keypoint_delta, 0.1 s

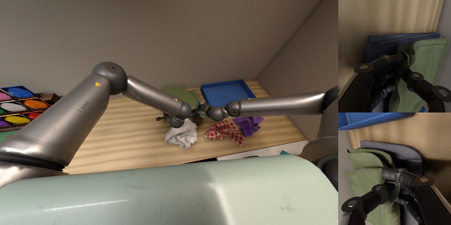R 210 651 432, -11 77 63, 13 64 -76, 3, tips 0 -8 143, 23 -9 141, 0 12 147, -23 2 145. L 8 648 397, -11 76 64, -12 -65 75, 3, tips 0 17 144, 23 5 144, 0 -3 146, -23 1 144. Base. Head -5 58. Camera 1483, 0 85 53, 100 0 0

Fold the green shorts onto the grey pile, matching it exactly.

R502504495500502496499496503t500520488i500498499m500482493r500489495 L500502495500504495499498501t500477489i500509495m500515493r500509495 B500500500
